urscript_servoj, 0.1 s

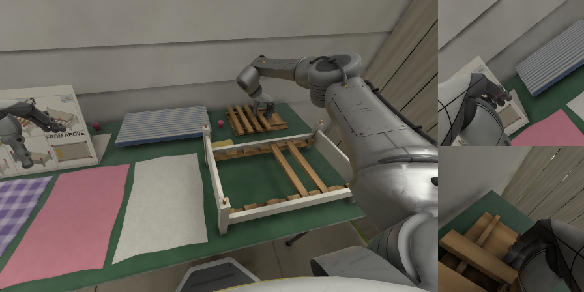R joints 88 44 -100 45 -102 88 -68, 762 -376 29, 0 0 -100, -2 -100 0, 33, tips 14 26 134, 24 75 136, 6 75 135, -12 76 131. L joints 41 97 -17 121 -95 76 -138, 492 353 232, 0 0 -100, -100 0 0, 104, tips 9 10 133, 25 -112 135, 6 -113 135, -11 -113 131. Torso joints 568. Base. Head -12 46. Camera 134 -16 508, 68 -14 -72, -21 -98 0
servoj([1.5374, 0.7614, -1.7535, 0.7937, -1.7723, 1.5333, -1.1950]) # right
rq_move(174) # right
set_thumb([0.014, 0.026, 0.134]) # right
set_index([0.024, 0.075, 0.136]) # right
set_middle([0.006, 0.075, 0.135]) # right
set_ring([-0.012, 0.076, 0.131]) # right
servoj([0.7174, 1.6948, -0.3033, 2.1094, -1.6498, 1.3184, -2.4077]) # left
rq_move(0) # left
set_thumb([0.009, 0.010, 0.133]) # left
set_index([0.025, -0.112, 0.135]) # left
set_middle([0.006, -0.113, 0.135]) # left
set_ring([-0.011, -0.113, 0.131]) # left
set_torso([0.568])
set_base([0.000, 0.000, 0.0000])
set_head([-0.2084, 0.8017])

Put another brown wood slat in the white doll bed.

servoj([1.5343, 0.7594, -1.7538, 0.7928, -1.7736, 1.5304, -1.1931]) # right
set_thumb([0.014, 0.025, 0.134]) # right
set_ring([-0.011, 0.075, 0.131]) # right
set_head([-0.2072, 0.8017])
